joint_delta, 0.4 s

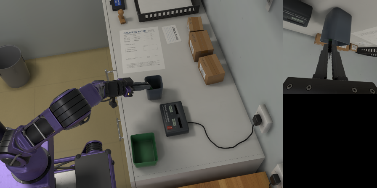R joints 17 41 56 131 34 -48 -55, 524 259 120, 80 30 -53, -40 91 -9, 8. Torso joints 67. Camera 421 -560 1284, 5 56 -83, 98 -17 -5

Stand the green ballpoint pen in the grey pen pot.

R497506496500495495502492
